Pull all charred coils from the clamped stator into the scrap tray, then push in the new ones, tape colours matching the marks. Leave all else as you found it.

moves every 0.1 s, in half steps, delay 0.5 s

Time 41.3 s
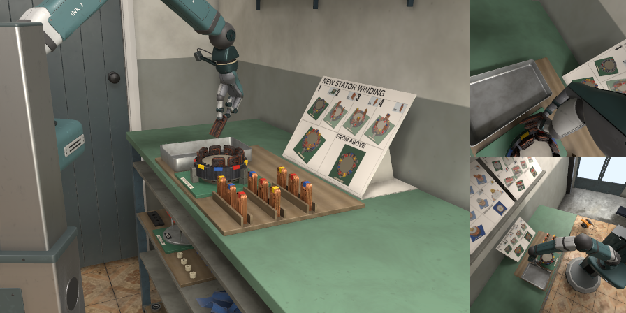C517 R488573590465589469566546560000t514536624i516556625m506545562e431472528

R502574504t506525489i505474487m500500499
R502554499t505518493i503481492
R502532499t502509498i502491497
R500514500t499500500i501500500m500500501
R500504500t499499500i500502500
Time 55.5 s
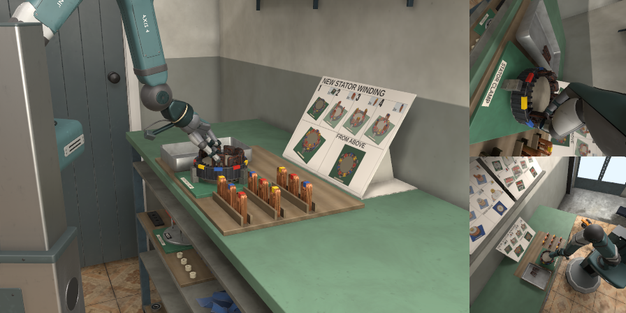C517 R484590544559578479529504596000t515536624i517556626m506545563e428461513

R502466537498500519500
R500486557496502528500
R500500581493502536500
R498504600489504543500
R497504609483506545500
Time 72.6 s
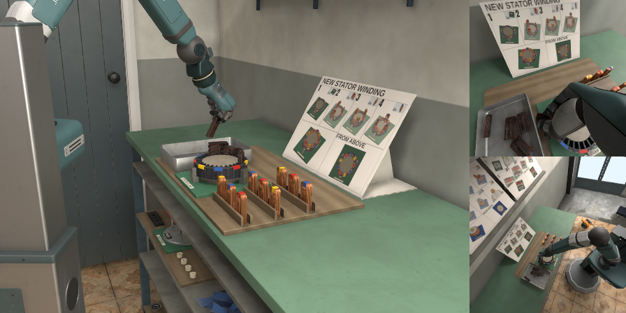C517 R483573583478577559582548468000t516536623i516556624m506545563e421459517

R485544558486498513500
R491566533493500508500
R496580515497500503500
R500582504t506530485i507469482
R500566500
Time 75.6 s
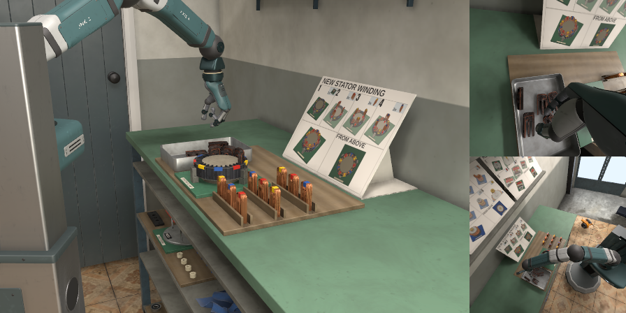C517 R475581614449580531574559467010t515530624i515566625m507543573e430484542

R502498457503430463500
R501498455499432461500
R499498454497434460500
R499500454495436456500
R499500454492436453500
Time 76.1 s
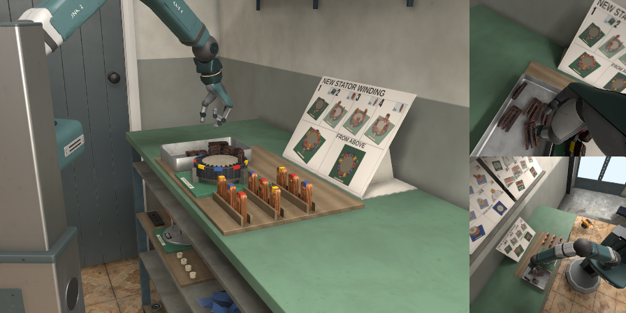C517 R477580602457590508588540525016t515526624i515568625m507544574e427473533

R497500455488438450500
R496502453486440449500
R498504453483444448500
R498504453482448447500
R498506457482454451500
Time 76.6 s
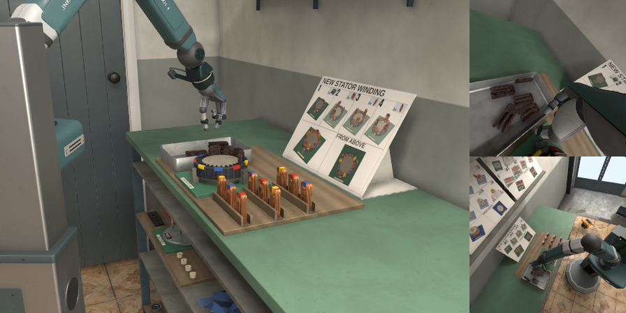C517 R479581589496600491565509575016t515526624i515568625m507544574e423464525

R499508465483466459500
R503524477489478472500
R502544486492488484500
R501552493497494493500
R499550498t500501500i500501500
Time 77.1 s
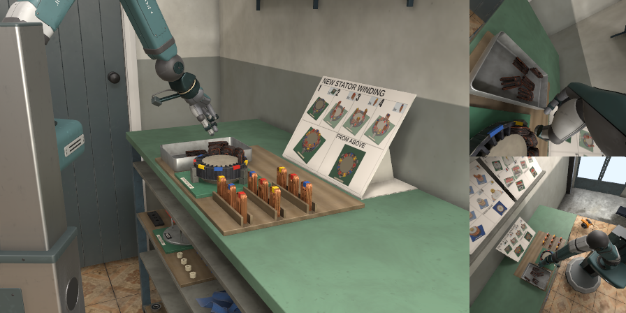C517 R480581577549587490519500598016t515526624i515568625m507544574e419459520

R500534500t500505500i500497500
R500516500500500500500
R500504500
Rt500503500i500497500
Rt500503500i500497500
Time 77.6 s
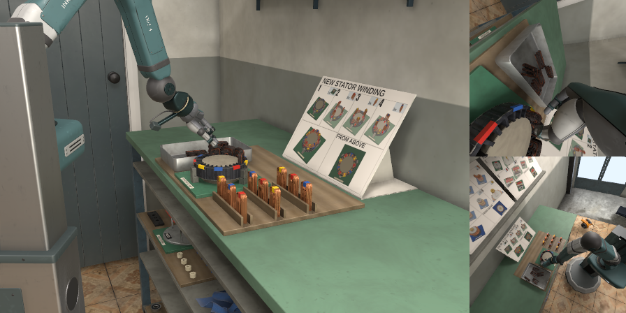C517 R481590573566575493505505600016t515526624i515568625m507544574e424464523

Rt500503500i500497500
Rt500503500i500497500
Rt500504500i500497500
Rt500499500i500497500
Ri500496500
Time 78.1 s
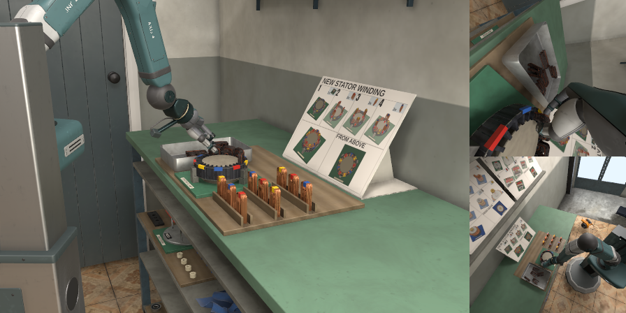C517 R481593572566575493505505600008t515531624i516564625m507544574e426467526

hold
Rt501509498i501493498
Rt502523492i503481492m500500497
Rt504535484i506469483
Rt505535482i507468481m500500497
Rt505535482i507468481m500500497
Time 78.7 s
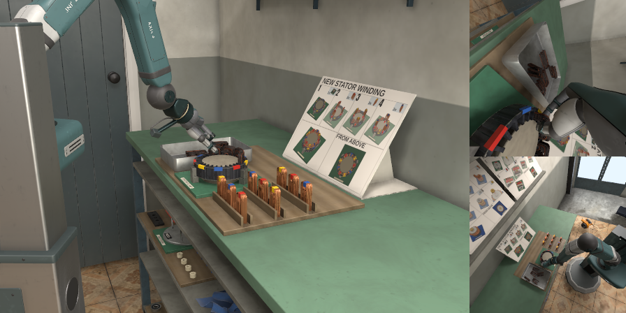C517 R481593573566575493505505600005t515532624i516559625m507544574e426467526

Rm500500497
Ri507469482m500500497
Rm500500497
hold
Rm500500497
R499494498
R499492498t507536481m500500497
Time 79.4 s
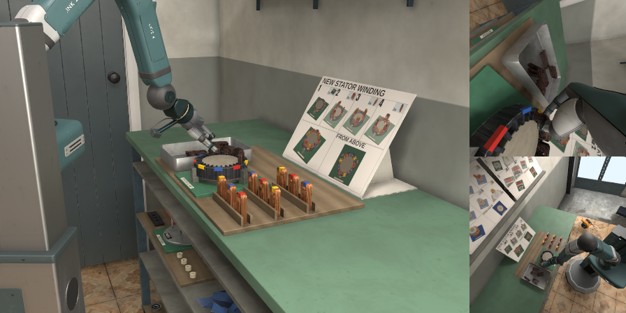C517 R481593573566575493504505600000t514536624i516557624m507544569e426467526

R502490499
R499488498
R499484498
R501474497
R504456498
R501440497
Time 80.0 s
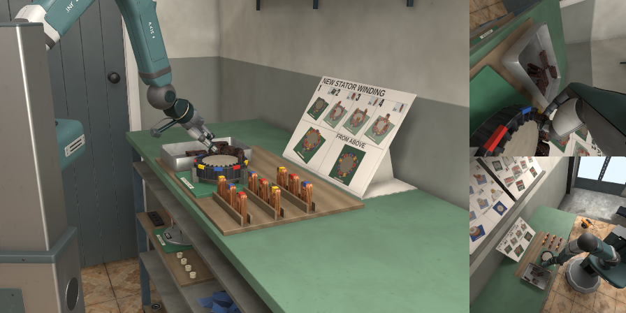C517 R481593573566575493504505600000t515535624i516557624m507544564e426467526

R499430498
R500432504497502503500
R501442513496502511500
R501462530492506521500
R500486548489510534500
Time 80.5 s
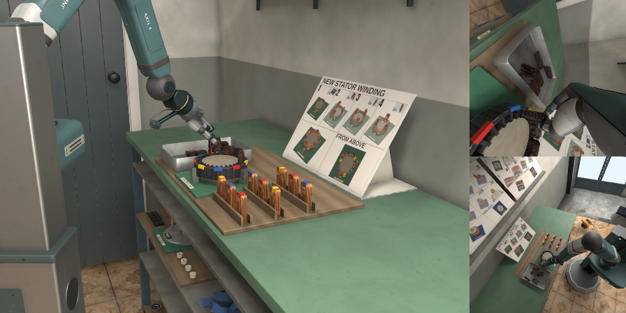C517 R481586573566575493504505600000t515536624i516557624m507544563e423463523

R499500569483514543500
R496504583477518550500
R495506590471522553500
R493508594466524551500
R492512587465524545500
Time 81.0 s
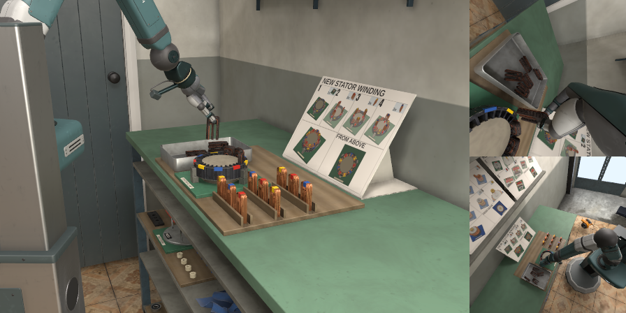C517 R480572577556582488506510599000t516537623i516557624m507544563e414455515

R493516580467522537500
R495534560472518526500
R497560541480512518500
R499578522489508509500
R500586509
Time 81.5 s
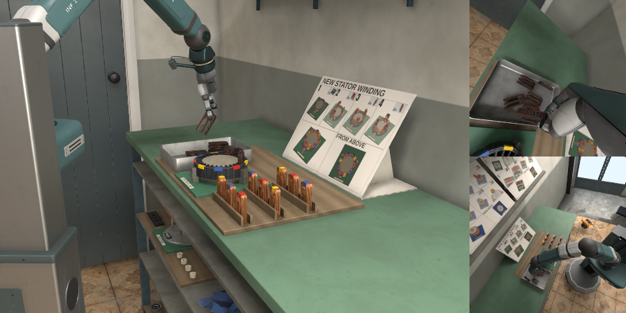C517 R477574599511590458514540590000t516537623i516557624m507544563e422468531

R501574502
R500556500t504533484i506470484m500501500
R500534500t502516494i503485494
R500514500t500499500i500500499m500499500
R499506498t501497500i499502500m500499500
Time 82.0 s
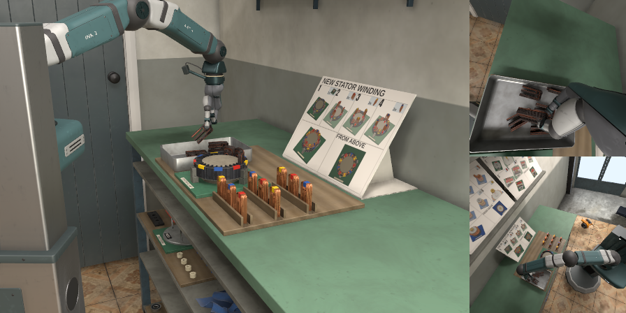C517 R475588610488579440515561578000t516537623i516557624m507544563e431498549

Rt501495500i499503500
Rt501491500i500507500m500500502
Ri500509500m500500504
Rt499495501i499506501
Ri499501501m499499507
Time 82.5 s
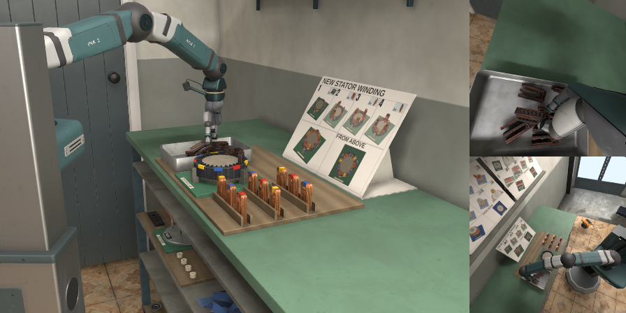C517 R475599610488580441515560578001t515536623i516559625m507544563e433505551

Rm499499507
hold
Rt500499500i500501500
R502490510t500498500m500501502
R506474523
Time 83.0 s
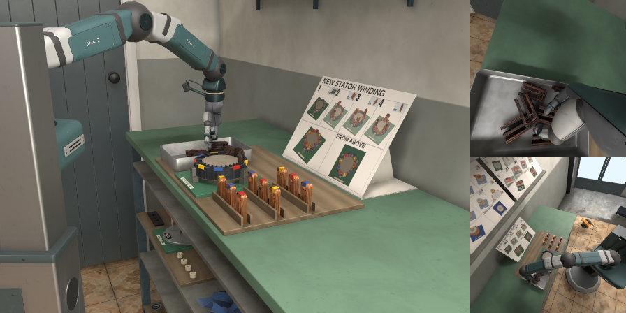C517 R475599610488580441515560578015t515526624i515569625m507544567e433505551

R505456524
R501442513t500502500i500498500
R503434497502504499500t500504499i500495499m500500499
R508436483505512497500t500502500i500498500m500499500
R514454469508524494500m500500501
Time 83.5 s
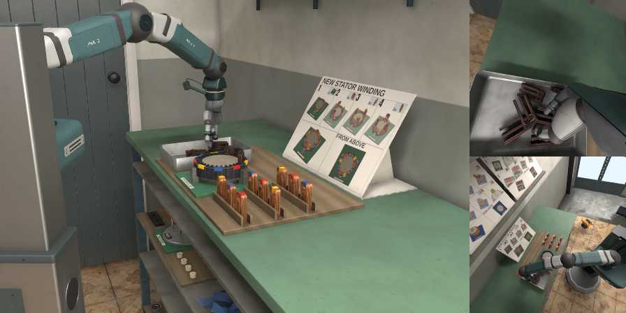C517 R475598612488580441515560578016t515525624i515569626m506543574e433505552

R519476456514534491500m500500501
R523490441519544489500
R526496428523554487500
R528498421525558488500
R529498420525558488500
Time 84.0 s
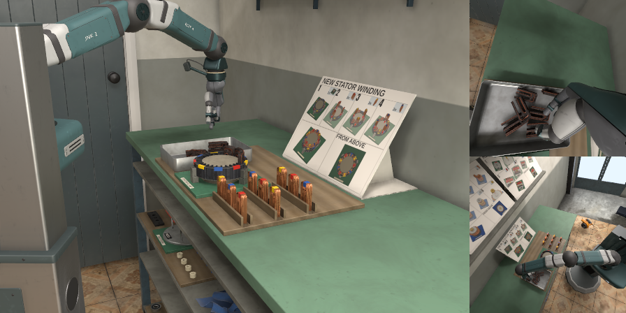C517 R477582612486582444522558579013t515527624i515566626m506543574e431499550

R529498420528556489500
R529498419528556489500
R528498417530554488500
R528500417530554488500
R529500419533554489500
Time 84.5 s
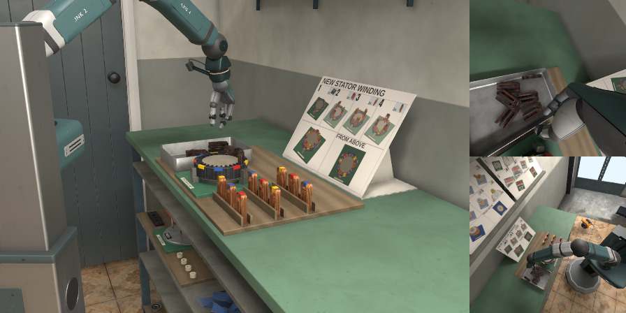C517 R484581595475592471562538569014t515527624i515567626m506543575e430477535

R529502419533552489500
R527502419533550489500
R525502420534548489500
R523504430531542490500
R518510443525532493500
